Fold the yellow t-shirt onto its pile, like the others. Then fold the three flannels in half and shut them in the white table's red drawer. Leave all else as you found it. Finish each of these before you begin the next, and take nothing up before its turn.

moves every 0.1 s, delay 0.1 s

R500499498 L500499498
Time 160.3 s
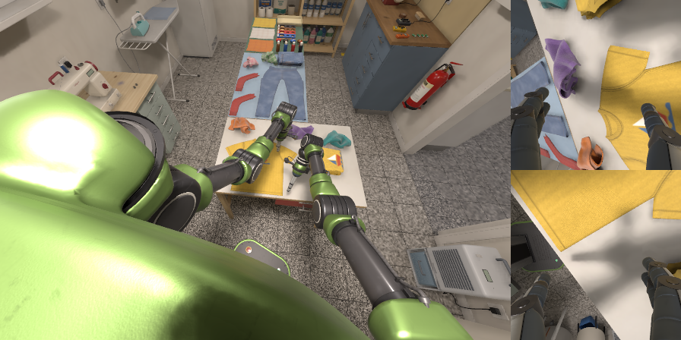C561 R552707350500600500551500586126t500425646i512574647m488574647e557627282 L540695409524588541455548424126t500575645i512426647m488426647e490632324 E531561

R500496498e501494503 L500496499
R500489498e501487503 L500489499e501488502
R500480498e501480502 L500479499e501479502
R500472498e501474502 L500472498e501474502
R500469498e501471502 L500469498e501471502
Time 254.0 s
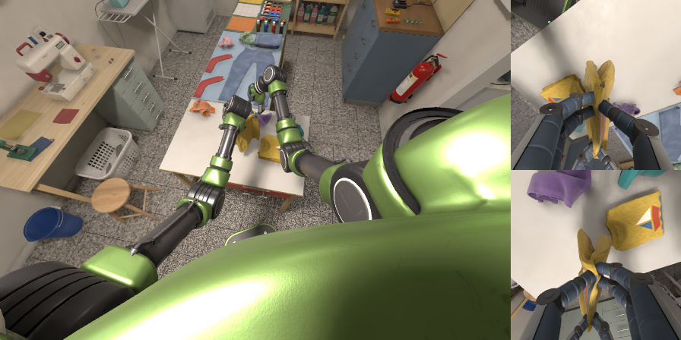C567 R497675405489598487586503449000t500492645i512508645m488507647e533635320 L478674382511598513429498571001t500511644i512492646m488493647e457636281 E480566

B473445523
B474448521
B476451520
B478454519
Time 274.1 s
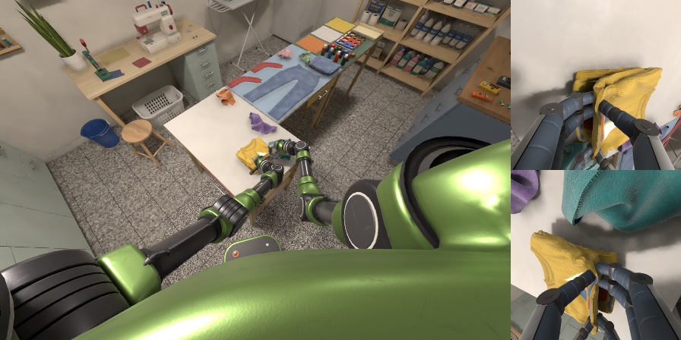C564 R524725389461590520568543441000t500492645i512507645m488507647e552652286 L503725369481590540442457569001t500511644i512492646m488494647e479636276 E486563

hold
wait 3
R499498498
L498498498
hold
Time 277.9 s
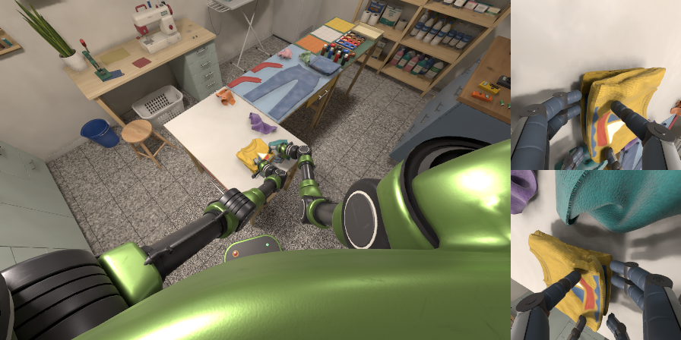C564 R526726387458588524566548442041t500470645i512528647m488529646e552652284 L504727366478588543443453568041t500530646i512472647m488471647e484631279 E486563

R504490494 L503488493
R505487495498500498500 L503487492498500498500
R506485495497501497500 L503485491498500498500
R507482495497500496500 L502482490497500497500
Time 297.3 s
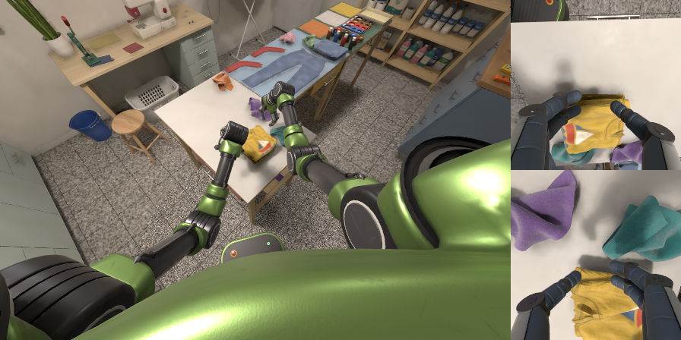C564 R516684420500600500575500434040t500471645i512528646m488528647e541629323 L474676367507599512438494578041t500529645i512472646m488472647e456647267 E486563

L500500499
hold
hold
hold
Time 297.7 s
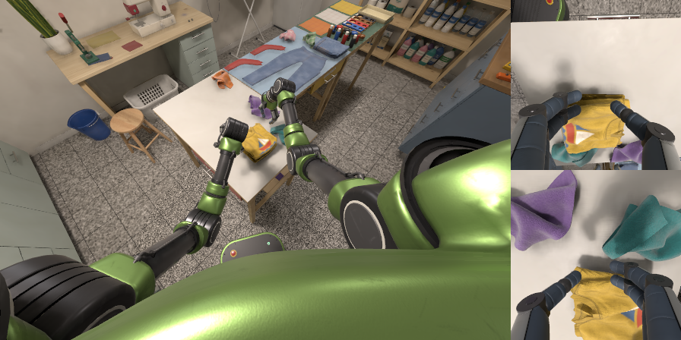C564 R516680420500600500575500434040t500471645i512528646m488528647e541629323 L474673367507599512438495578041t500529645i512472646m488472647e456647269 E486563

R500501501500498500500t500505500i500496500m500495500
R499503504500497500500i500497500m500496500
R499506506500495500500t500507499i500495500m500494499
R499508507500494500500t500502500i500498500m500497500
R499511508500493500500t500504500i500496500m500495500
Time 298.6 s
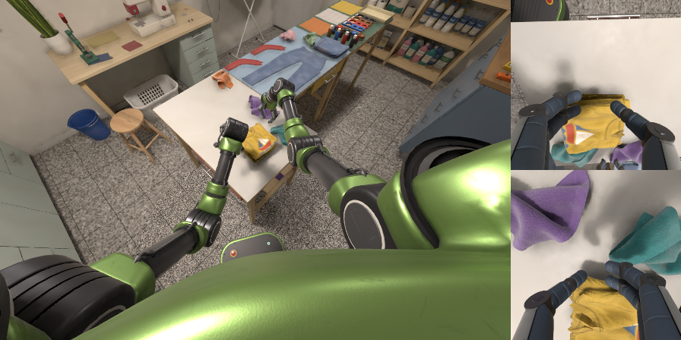C564 R516686425500600500582500442024t500479645i512521647m488520646e541623329 L474673367506599512438494578041t500529645i512472646m488472647e456647269 E486563

R498518503500494500500t500501500i500499500m500500501
R499518502500495500500t500506498i500494499m500495499
R498518500501496500500t500509497i500492498m500493498
R499516499501496500500t500497502i500501501m500501501
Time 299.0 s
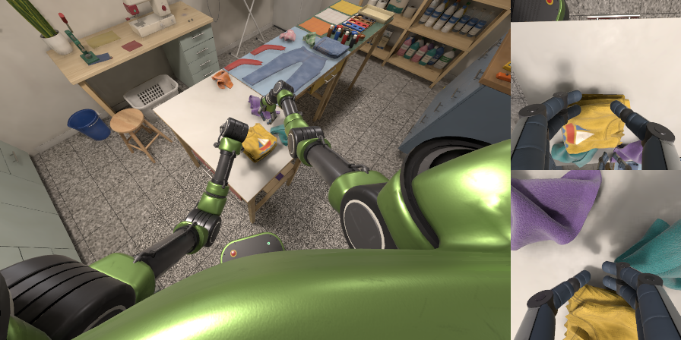C564 R515692426500600499586500449016t500484644i512517646m488517646e541617333 L474673367506599512438494578041t500529645i512472646m488472647e456647268 E486563

R499514498m500504501e498480514
R499508497t500492503e498487509
R498503496e499497503
R497500494i500501500
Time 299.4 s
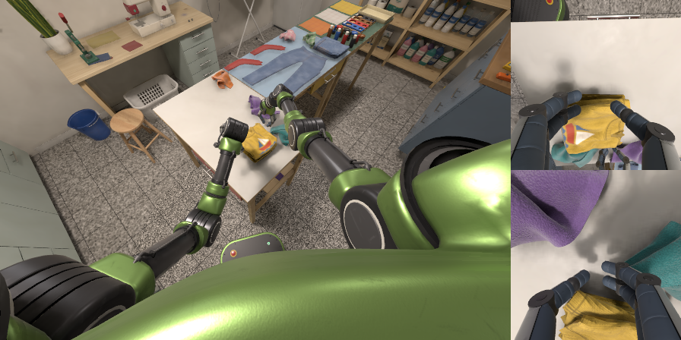C564 R515697427500600500588500452018t500482646i512517647m488517646e540612337 L474673367506599512438494578041t500529645i512472646m488472647e456647268 E486563

R496499493
R495498492
R494497492
R494498491
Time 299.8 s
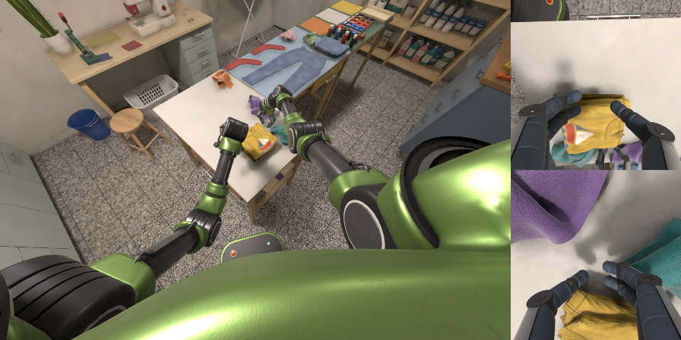C564 R514697426500600500588500452020t500481646i512518647m488518646e540615335 L474673367507599512438494578041t500529645i512472646m488472647e456647269 E486563

R494497492
R494498492
R494498492
R494498492
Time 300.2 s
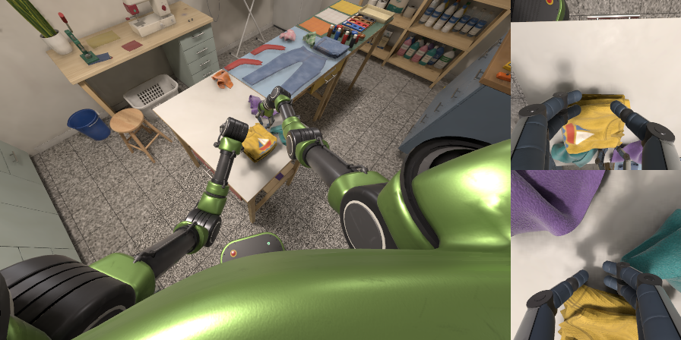C564 R513696424500600500588500452020t500481646i512518647m488518646e540619332 L474673367507599512438495578041t500529645i512472646m488472647e456647269 E486563

R495498492
R495497493
R495498493
R495498494
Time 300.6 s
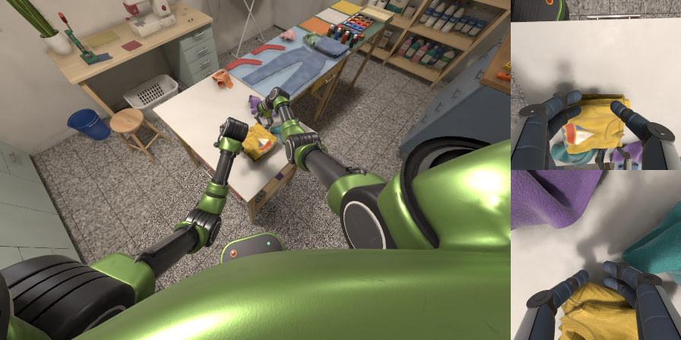C564 R511696422500600500588500452020t500481646i512518647m488518646e539622329 L474673367507599512438495578041t500529645i512472646m488472647e456647269 E486563

R496498495
R497498496
hold
hold
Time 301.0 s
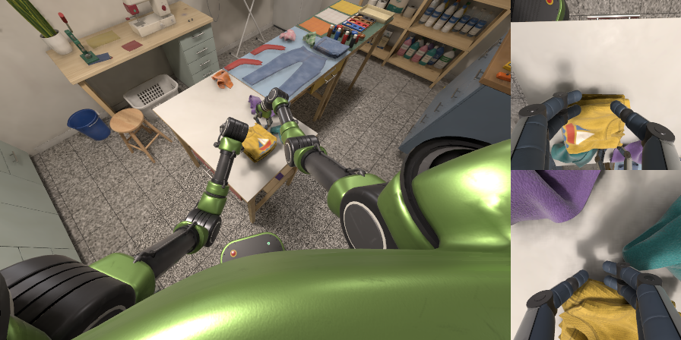C564 R510696421500600500588500452020t500481645i512518647m488518646e539624328 L474673367507599512438495578041t500529645i512472646m488472647e456647269 E486563

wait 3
R499498498
R498498497
R497497496
R497496495
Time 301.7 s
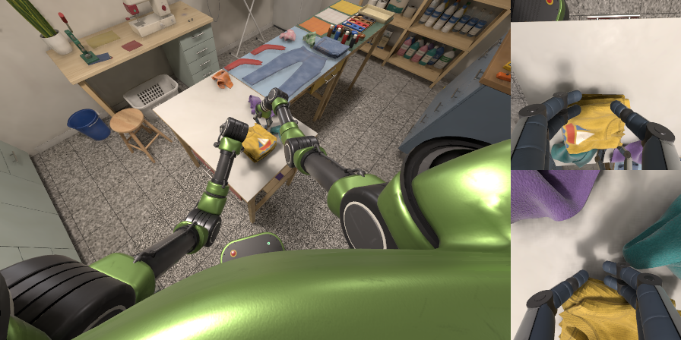C564 R509696420500600500588500452020t500481645i512518647m488518646e539624327 L474673367507599512438495578041t500529645i512472646m488472647e456647269 E486563

R497496495
R497496496500499499500
hold
R499497498
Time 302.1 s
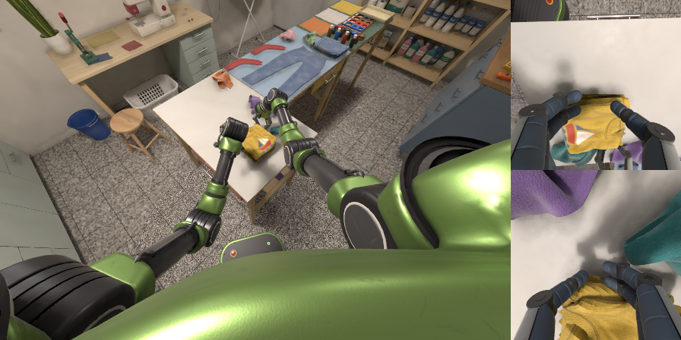C564 R508695419500600500588500452020t500481646i512518647m488518646e538625326 L474673367507599512438494578041t500529645i512472646m488472647e456647269 E486563

R504496502500500500500
R508494506
R511491509
R512489510500501500500
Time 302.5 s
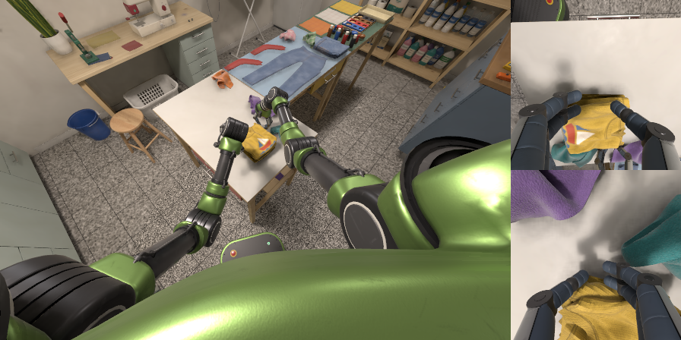C564 R510694421500600500588500453020t500481646i512518647m488518646e539624327 L474673367507599512438495578041t500529645i512472646m488472647e456647269 E486563

R512485508500503500500
R512480506500504500500
R512476503500505500500 L499499498
R511473501500505500500
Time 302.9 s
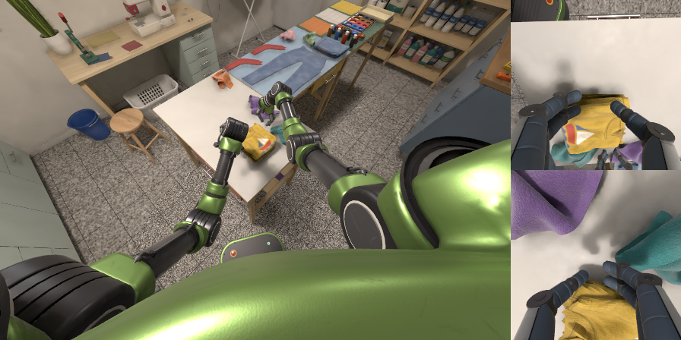C564 R514689424500600500587500450020t500481645i512518647m488518646e540622329 L474673367507599512438495578041t500529645i512472646m488472647e456647268 E486563

R510472499500506500500
R509472497500506500500
R508473495500507500500
R507474494500507500500
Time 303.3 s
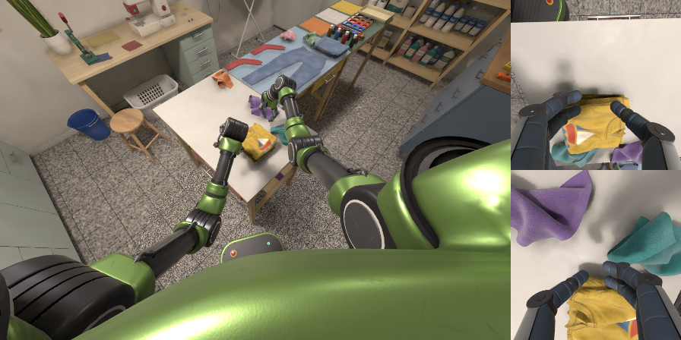C564 R517681424500600500583500445020t500481645i512518647m488518646e542624328 L474673367507599512438494578041t500529645i512472646m488472647e456647268 E486563

R507475494500507500500
R507476494500506500500
R507478493500506499500
R506480493500505499500
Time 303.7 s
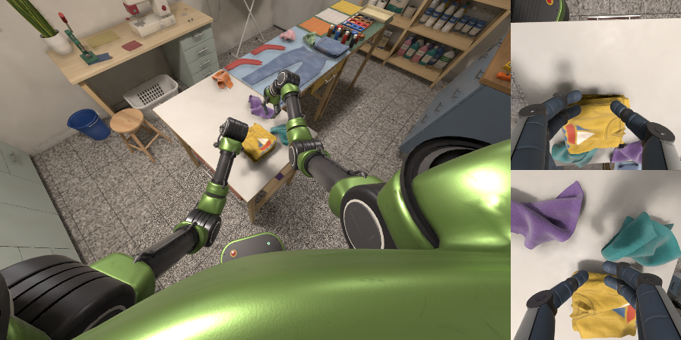C564 R520674422500600500579500439020t500481645i512518647m488518646e543626326 L474673367507599512438495578041t500529645i512472646m488472647e456647269 E486563

R505482493500505500500
R504484494500504500500
R503489495500503500500
hold
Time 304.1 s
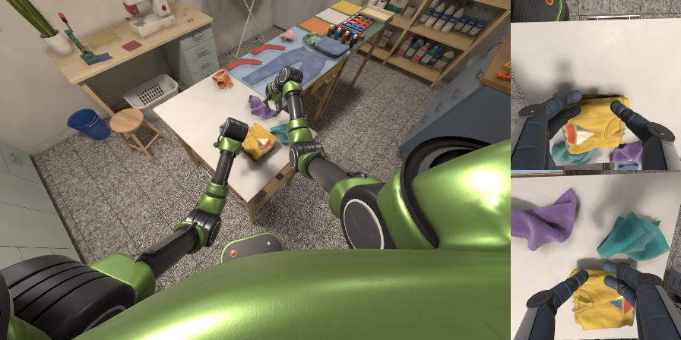C564 R521668421500600500576500435020t500481646i512518647m488518646e543628324 L474673367507599512438495578041t500529645i512472646m488472647e456647269 E486563

hold
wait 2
R504497500500502500500t500495500i500505500m500505500
R510495500500505500500
R517494501500508500500
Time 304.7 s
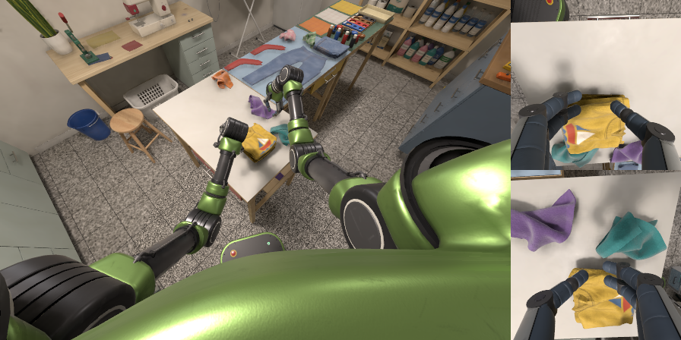C564 R522667420500600500575500434021t500480646i512519647m488519646e543628324 L474673367507599512438495578041t500529645i512472646m488472647e456647269 E486563

R521494501500510500500
R524495501500512500500
R526495501500513500500
R529495501501514500500
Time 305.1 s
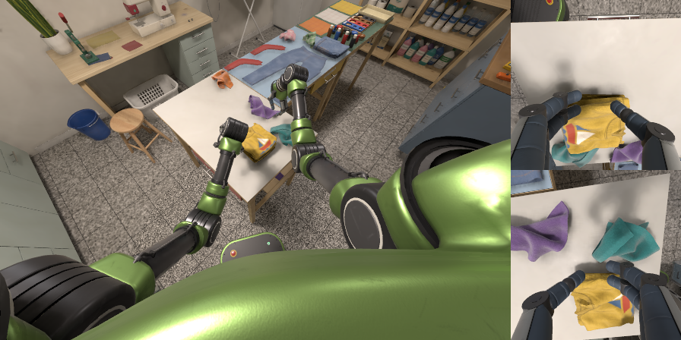C564 R528666421500600500568500426030t500476646i512523647m488523646e545629324 L474673367507599512438494578041t500529645i512472646m488472647e456647269 E486563

R530496500501515500500
R531497499500515500500
R531498498500516500500
R532501498500515499500
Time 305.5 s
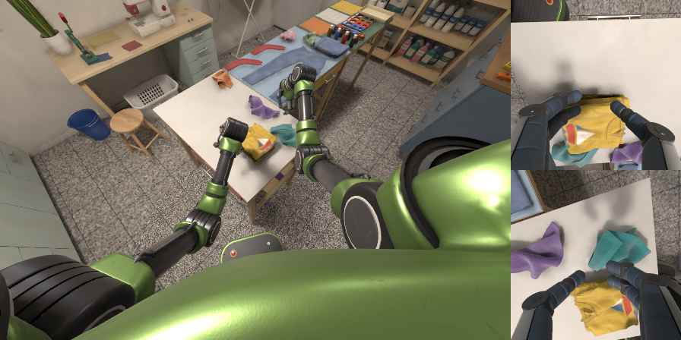C564 R537665422500600500555500417030t500476646i512523647m488523646e549630323 L474673367507599512438495578041t500529645i512472646m488472647e456647269 E486563

R531504497500515499500
R530507496500514499500
R528509495500514500500
R526511495500513500500
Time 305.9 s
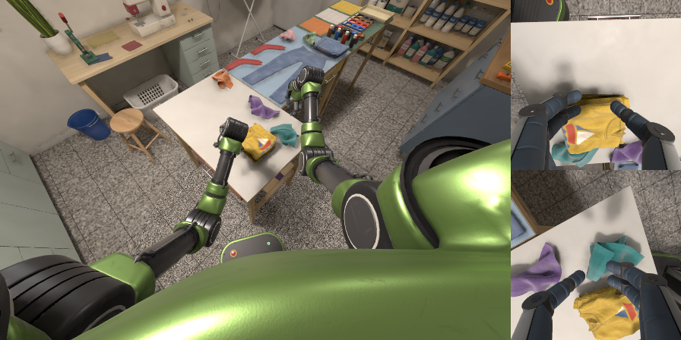C564 R548666421500600500541500409030t500476646i512523647m488523646e552631321 L474673367507599512438495578041t500529645i512472646m488472647e456647269 E486563

R523512495500511500500
R520513495500510500500
R516511495501508499500
R511507496501506499500
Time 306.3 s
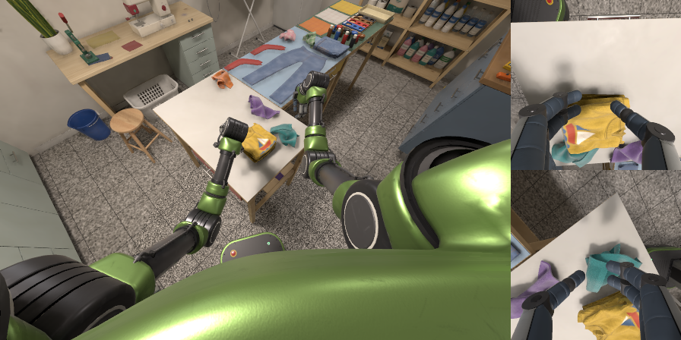C564 R555670420500600500528500404030t500476646i512523647m488523646e554633319 L474673367507599512438494578041t500529645i512472646m488472647e456647269 E486563

hold
R502501498500501500500
hold
hold
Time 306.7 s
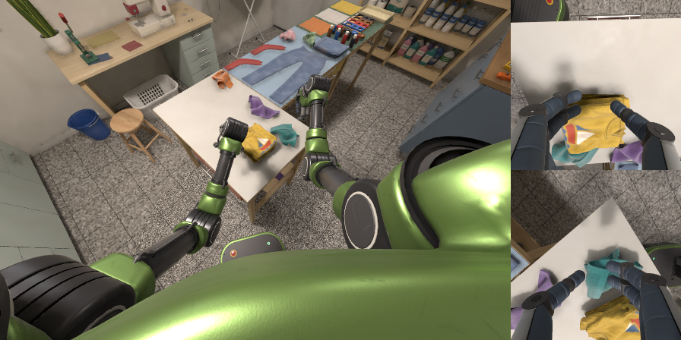C564 R558672420500600500523500403030t500476646i512523647m488523646e555634318 L474673367507599512438494578041t500529645i512472646m488472647e456647269 E486563

hold
R499498494500499500500t500497500i500503500m500502500
R498499488500497500500
R498500483500496500500t500498500i500502500m500502500
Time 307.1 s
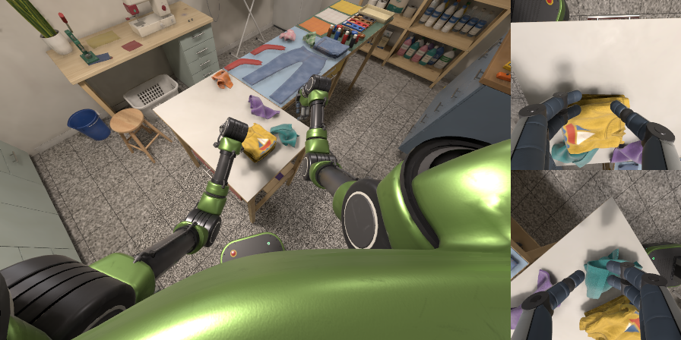C564 R558672419500600500524500403032t500475646i512524647m488524646e555634317 L474673367506599512438495578041t500529645i512472646m488472647e456647269 E486563

R498500479500494500500
R498501477500494500500
R498503476500493500500
R497504475500492500500
